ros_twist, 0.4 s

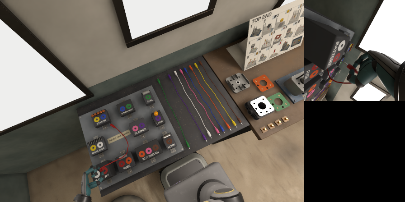R 380 376 152, 23 -89 -39, 96 27 -4, 2, tips 16 28 90, 16 48 91, 5 38 54. Base. Camera 282 130 901, 35 -11 -93, -45 -89 -6

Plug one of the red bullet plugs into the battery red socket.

twist: {linear: {x: 0.000, y: 0.008, z: -0.044}, angular: {x: -0.24, y: -0.03, z: 0.27}}
gripper: {position: 0.000}
thumb: {thumb_x: 0.000, thumb_y: 0.000, thumb_z: 0.000}
index: {index_x: 0.000, index_y: 0.000, index_z: 0.000}
middle: {middle_x: 0.000, middle_y: 0.000, middle_z: 0.000}
cmd_vel: {linear: {x: 0.000, y: 0.000}, angular: {z: 0.000}}
